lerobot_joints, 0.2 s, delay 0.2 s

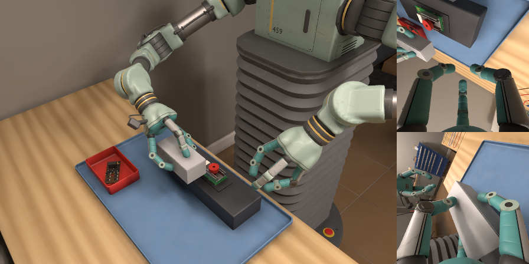R joints 58 26 -62 87 -95 64 -67, 534 47 155, 0 86 -51, 0 -51 -86, 51, tips 0 -21 146, 34 21 146, -34 21 146. L joints 104 70 -121 135 -145 49 -154, 467 240 173, 56 -35 -75, -51 57 -65, 33, tips 0 24 146, 21 -13 147, -21 -12 147. Torso joints 409. Base. Camera 882 572 725, -47 -62 -62, -77 63 -4
{"right_j1.pos": 57.9, "right_j2.pos": 26.3, "right_j3.pos": -61.6, "right_j4.pos": 86.8, "right_j5.pos": -95.3, "right_j6.pos": 64.5, "right_j7.pos": -67.5, "right_grip.pos": 36, "right_thumb_x.pos": 0.0, "right_thumb_y.pos": -21.3, "right_thumb_z.pos": 146.3, "right_index_x.pos": 34.0, "right_index_y.pos": 20.5, "right_index_z.pos": 146.3, "right_middle_x.pos": -34.3, "right_middle_y.pos": 20.8, "right_middle_z.pos": 146.1, "left_j1.pos": 104.2, "left_j2.pos": 69.6, "left_j3.pos": -121.4, "left_j4.pos": 134.5, "left_j5.pos": -144.5, "left_j6.pos": 48.8, "left_j7.pos": -153.8, "left_grip.pos": 24, "left_thumb_x.pos": 0.0, "left_thumb_y.pos": 24.4, "left_thumb_z.pos": 146.2, "left_index_x.pos": 21.4, "left_index_y.pos": -13.0, "left_index_z.pos": 146.6, "left_middle_x.pos": -21.4, "left_middle_y.pos": -12.4, "left_middle_z.pos": 146.7, "t1.pos": 408.5, "forward.pos": 0.0, "left.pos": 0.0, "turn_left.pos": 0.0}

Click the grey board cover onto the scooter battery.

{"right_j1.pos": 54.2, "right_j2.pos": 27.0, "right_j3.pos": -63.8, "right_j4.pos": 100.9, "right_j5.pos": -104.1, "right_j6.pos": 57.7, "right_j7.pos": -51.3, "right_grip.pos": 26, "right_thumb_x.pos": 0.0, "right_thumb_y.pos": -16.2, "right_thumb_z.pos": 144.3, "right_index_x.pos": 14.0, "right_index_y.pos": 14.1, "right_index_z.pos": 140.5, "right_middle_x.pos": -14.3, "right_middle_y.pos": 14.8, "right_middle_z.pos": 140.1, "left_j1.pos": 100.3, "left_j2.pos": 79.0, "left_j3.pos": -120.3, "left_j4.pos": 133.7, "left_j5.pos": -148.7, "left_j6.pos": 37.3, "left_j7.pos": -153.3, "left_grip.pos": 24, "left_thumb_x.pos": 0.0, "left_thumb_y.pos": 24.5, "left_thumb_z.pos": 146.2, "left_index_x.pos": 20.9, "left_index_y.pos": -12.8, "left_index_z.pos": 146.9, "left_middle_x.pos": -21.4, "left_middle_y.pos": -12.6, "left_middle_z.pos": 146.7, "t1.pos": 408.6, "forward.pos": 0.0, "left.pos": -0.1, "turn_left.pos": 0.0}
